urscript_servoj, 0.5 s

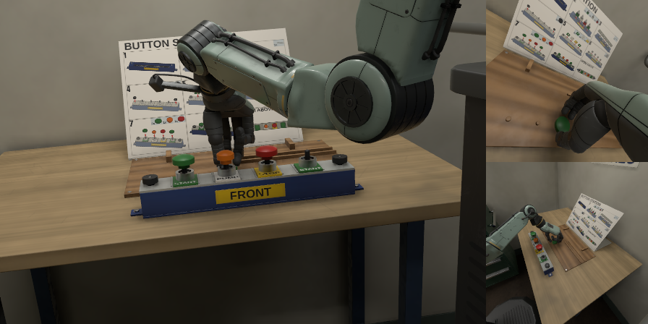R joints -29 12 93 -30 -83 54, 613 185 32, 0 0 -100, 89 -46 0, 38, tips 20 28 149, 31 85 150, 9 84 150, -13 48 79. Torso joints 746. Base. Camera -371 326 331, 94 -16 -29, -19 -98 -7
servoj([-0.5065, 0.2138, 1.6178, -0.5321, -1.4489, 0.9458])
rq_move(172)
set_thumb([0.020, 0.028, 0.149])
set_index([0.031, 0.085, 0.150])
set_middle([0.009, 0.084, 0.150])
set_ring([-0.013, 0.048, 0.079])
set_torso([0.746])
set_base([0.000, 0.000, 0.0000])

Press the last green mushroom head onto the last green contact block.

servoj([-0.5062, 0.2111, 1.5864, -0.5353, -1.4167, 0.9640])
rq_move(186)
set_thumb([0.020, 0.029, 0.149])
set_index([0.031, 0.077, 0.150])
set_middle([0.009, 0.081, 0.149])
set_ring([-0.014, 0.048, 0.079])
set_base([0.000, 0.000, 0.0003])
